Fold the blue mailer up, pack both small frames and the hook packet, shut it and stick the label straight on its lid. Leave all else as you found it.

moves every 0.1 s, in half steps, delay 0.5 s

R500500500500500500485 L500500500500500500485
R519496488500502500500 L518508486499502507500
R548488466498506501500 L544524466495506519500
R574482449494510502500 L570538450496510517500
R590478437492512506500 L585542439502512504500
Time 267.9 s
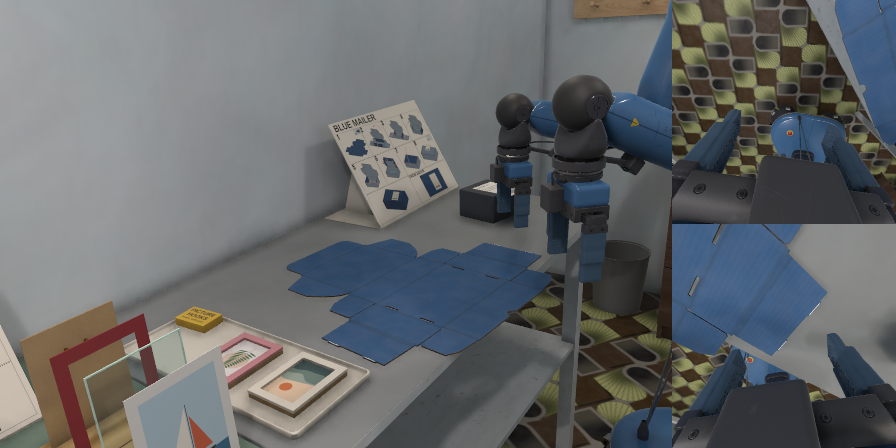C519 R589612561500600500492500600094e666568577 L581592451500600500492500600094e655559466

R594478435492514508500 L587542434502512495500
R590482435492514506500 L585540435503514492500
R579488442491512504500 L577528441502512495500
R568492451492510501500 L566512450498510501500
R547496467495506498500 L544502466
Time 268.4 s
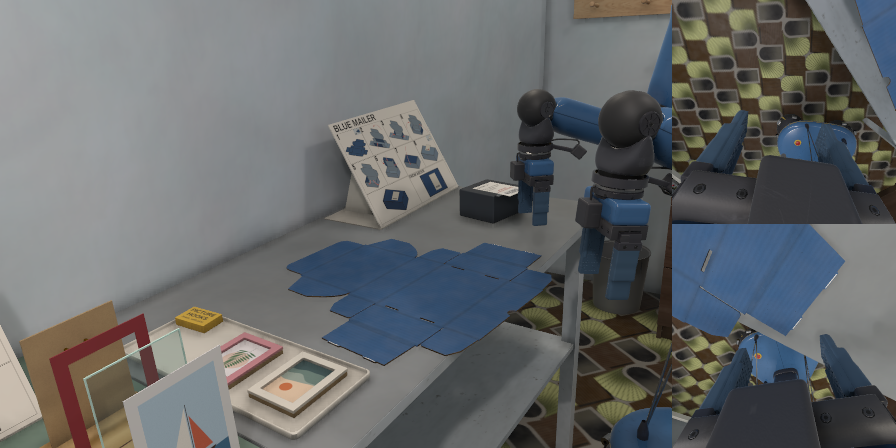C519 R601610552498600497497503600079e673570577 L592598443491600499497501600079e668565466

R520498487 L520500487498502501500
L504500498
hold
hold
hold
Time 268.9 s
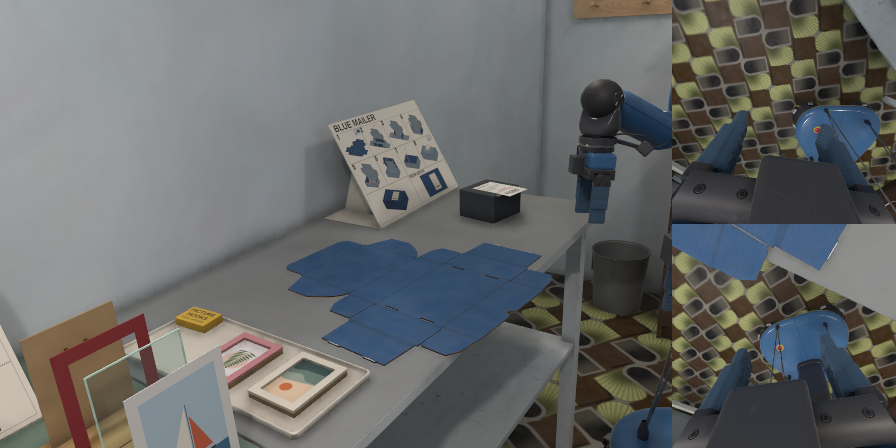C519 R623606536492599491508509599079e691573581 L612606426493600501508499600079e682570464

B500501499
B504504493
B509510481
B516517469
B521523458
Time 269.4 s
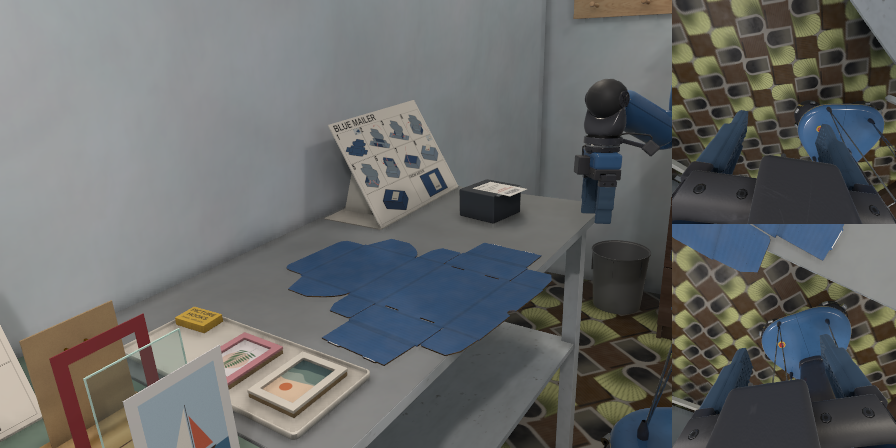C519 R624606535493599491509510599079e691573582 L614606425493600501509500600079e684570464

B527528447
B532532439
B535536432
B537537428
B539538425
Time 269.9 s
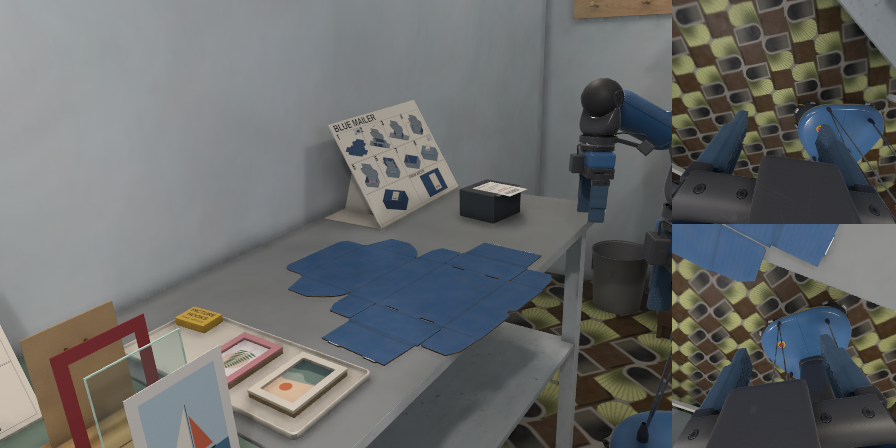C519 R620605537492599491516510598079e691573578 L602605428493600501516500599079e677570462

B539538425
B537538427
R500500500 B535536431
B532532437
B528528446
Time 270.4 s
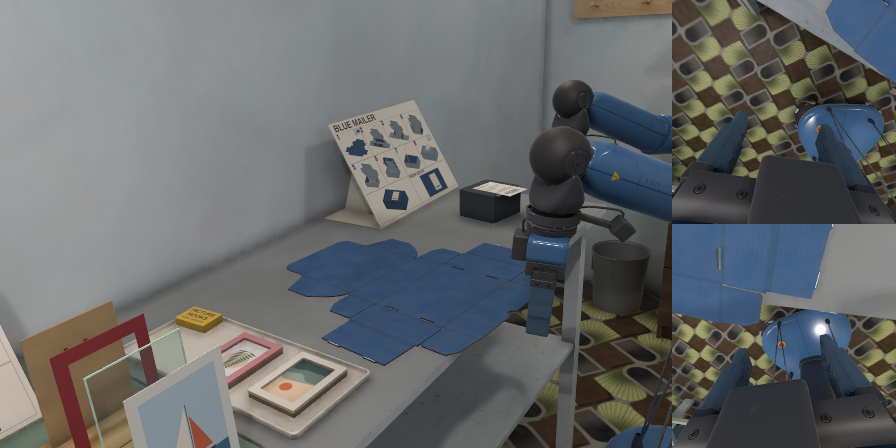C519 R606606541491599493540510591079e686573565 L561606441493600503540500592079e644570455

B522524456
B516518466
B510511478
B505505490
hold
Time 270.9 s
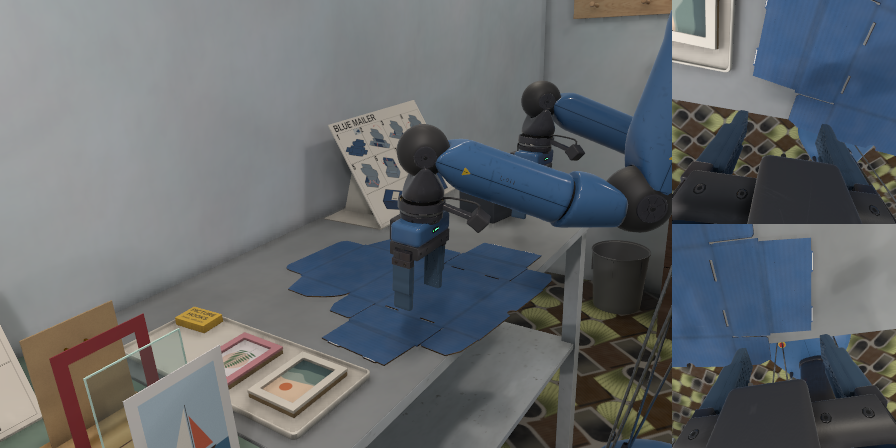C519 R593606551490599496562510578079e676573553 L523606465495600505563500578079e606570458

hold
hold
hold
hold
hold
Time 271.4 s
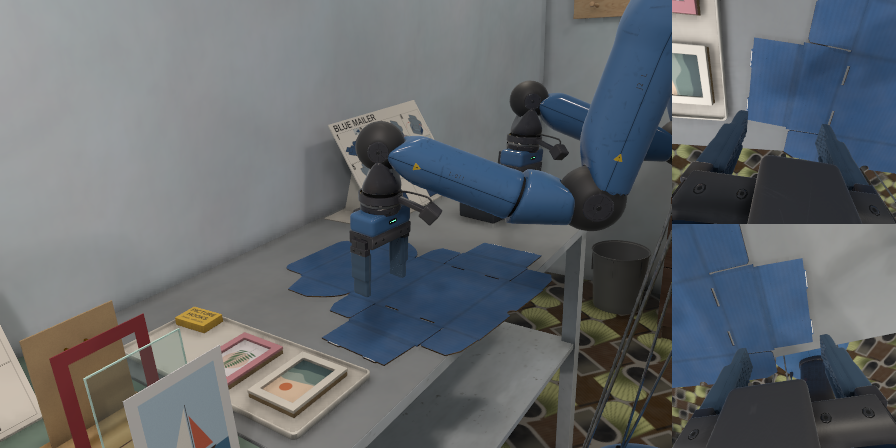C519 R589606555489599497569510572079e671573548 L512606476495600505570500572079e591570462

hold
hold
hold
hold
R491536508500500496500 L483536496500500496500
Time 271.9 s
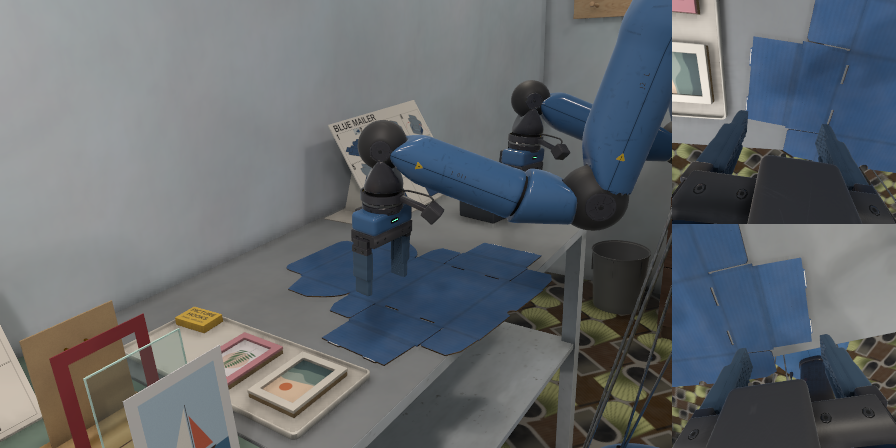C519 R589606555489599497569510572079e671573548 L513606476495600505570500572079e591570462

R481574517499498492500 L466572493498500490500
R478592520499498492500 L461590491497498488500
R479592518499500492500 L464592492498498490500
R490580511500500496500 L479582496499500494500
R497560503 L493562499
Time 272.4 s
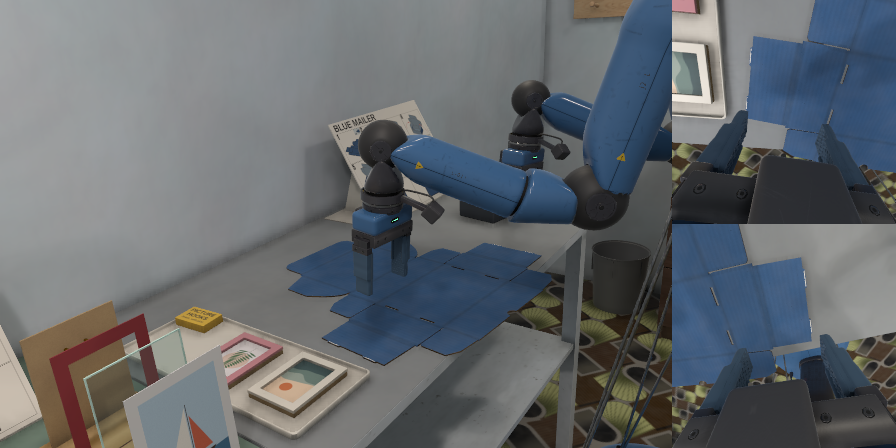C519 R589607555489599497569510572079e671573548 L512607476495600505570500572079e591570462

R502532499 L502532499
hold
hold
hold
R498502496 L503502503
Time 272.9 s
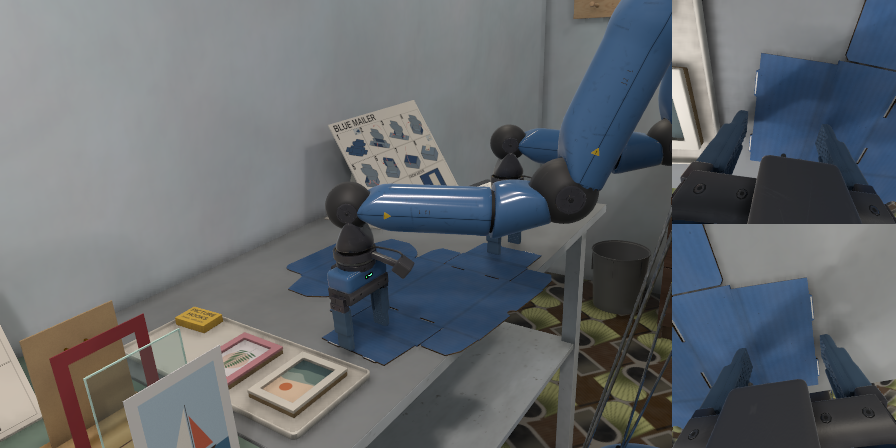C519 R585630559497600496569505572079e666573549 L504630474505600503569494572079e581567463

R495502493 L505500507
R493500490498500501500 L508500509
R491500489 L508500509
hold
R493498494 L504500505
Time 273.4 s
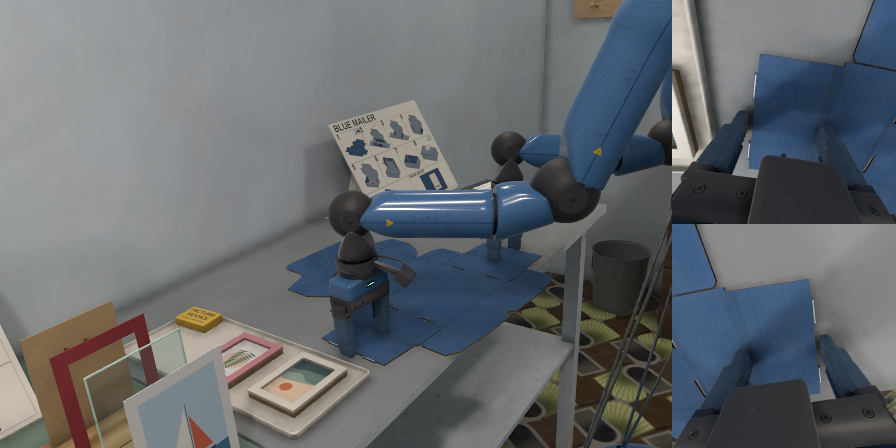C519 R585632559496600497569505572079e666573549 L504632474503600503569496572079e581567463

R491490495 L503492507
R488478497 L500480511
R483470496 L502474514
R481466495 L505472517
R479464492 L510470522
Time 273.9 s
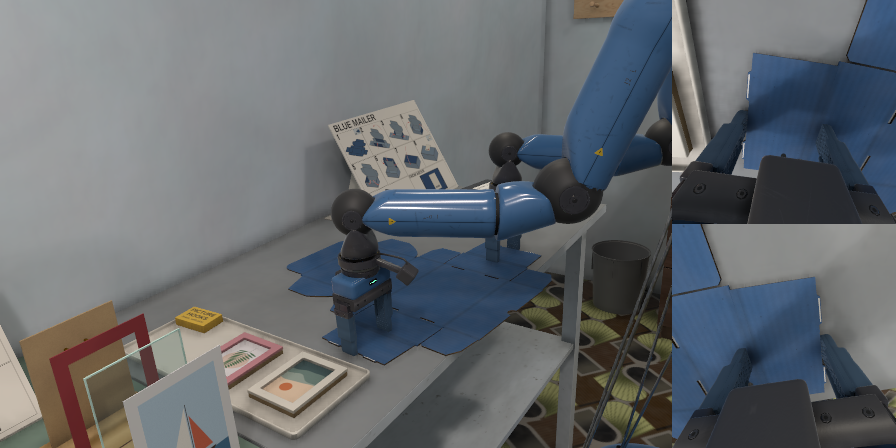C519 R584632558497600497569504572080e665573549 L505632476503600503569496572080e582567463

R476466489 L510472524
R473470488 L511476526
R476474489 L510480524
R493488505 L495492504
R512504523 L479510483
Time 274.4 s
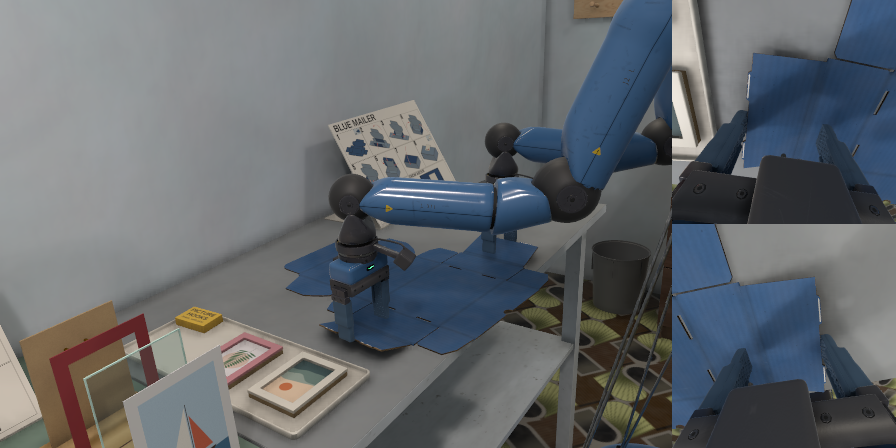C519 R582626559498600497569504572080e663572550 L504626478502600502569497573080e582567464

R522540525 L474544476
R519570520 L482568479
R511550510 L493550488
R505516502
R502500499
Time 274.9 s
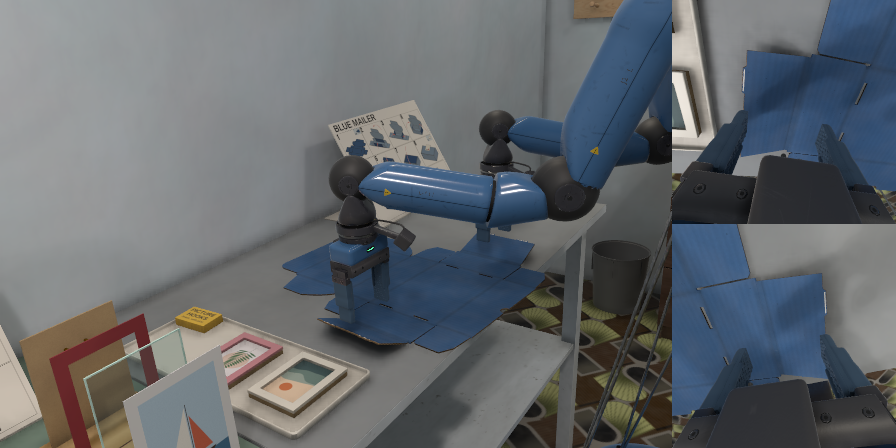C519 R579621559497600497569504572079e659572550 L504620480503600503569496572079e582567465

hold
hold
hold
R495500493497500503500 L507502506504500498500
R490498487493500505500 L514500512507500495500
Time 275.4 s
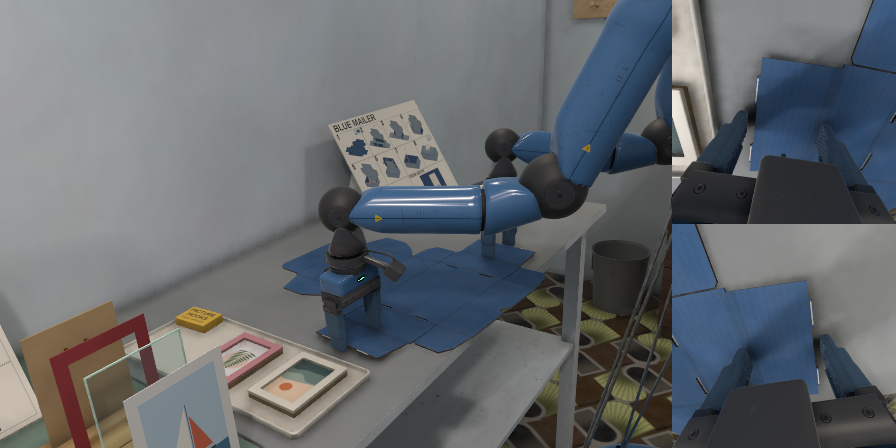C519 R582631562496600496569505572079e663572550 L501631477504600504569495572079e577565464

R489486485493500505500 L516486511506500493500
R490472487494500507500 L514470512506500493500
R484462483492500508500 L519466518508500492500
R476462475491500508500 L526468524511500491500
R466464467488498512500 L531472532512500488500
R460470458488498512500 L536476539512500486500
